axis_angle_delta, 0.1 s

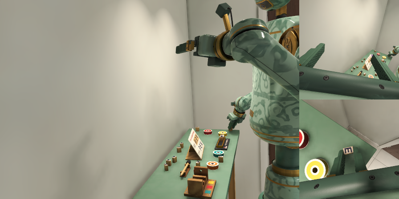R 144 -602 35, 30 -44 -85, -83 -55 0, 21. L 362 365 549, 48 -88 -7, -87 -45 -20, 110. Base. Camera 385 1116 553, 17 -97 -17, -98 -15 -9

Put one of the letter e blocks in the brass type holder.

right position: 0.3 0.9 2.9; rotation: -0.01 -0.03 -1.00 1.5; gripper: 0.0
left position: 0.0 0.0 0.0
base: 0.0 0.0 0.0
